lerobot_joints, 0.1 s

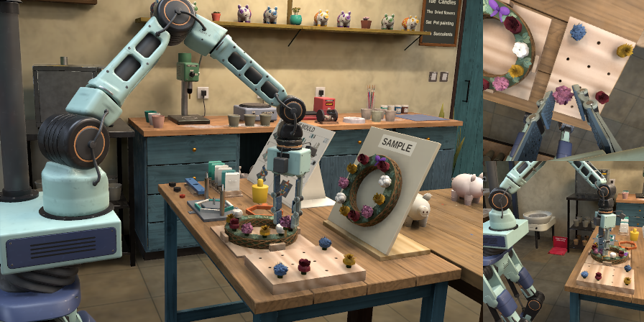R joints -27 42 -36 98 30 50 -52, 546 7 135, 1 0 -100, 50 -86 0, 38. Torso joints 369. Base. Camera -99 -1051 551, 43 88 -21, 90 -43 3
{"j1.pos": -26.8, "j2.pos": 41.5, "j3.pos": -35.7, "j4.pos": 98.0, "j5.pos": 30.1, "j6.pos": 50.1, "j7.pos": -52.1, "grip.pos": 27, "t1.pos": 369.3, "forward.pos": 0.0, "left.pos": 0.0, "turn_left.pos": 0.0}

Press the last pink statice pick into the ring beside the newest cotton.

{"j1.pos": -31.4, "j2.pos": 42.7, "j3.pos": -35.1, "j4.pos": 95.4, "j5.pos": 29.9, "j6.pos": 51.2, "j7.pos": -44.9, "grip.pos": 24, "t1.pos": 369.3, "forward.pos": 0.0, "left.pos": 0.0, "turn_left.pos": 0.0}
